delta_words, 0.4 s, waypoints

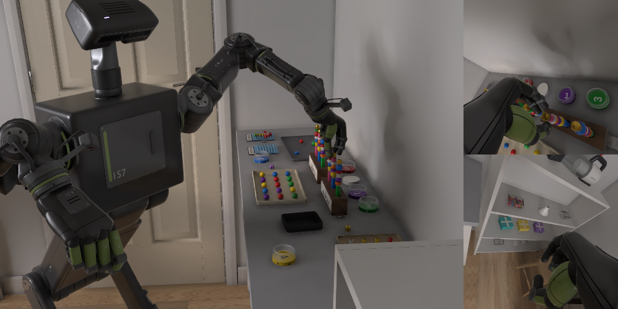R -218 420 674, 1 100 0, 82 -1 -57, 13, tips 17 27 106, 18 67 107, 7 44 74, -10 40 66, -21 39 60. L 273 498 1393, 0 100 0, -68 0 -73, 20, tips 14 -29 124, 24 -64 126, 6 -64 125, -10 -40 66, -22 -40 59. Base. Camera 660, -1 34 94, 100 4 0

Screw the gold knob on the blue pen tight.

R right 1 open 1t500499500i500500500m500500500r500501500l500500500 L down 2 away 1 ccw 24 close 14t501493500i499510499m500507500r500500500l500500499 B500500500
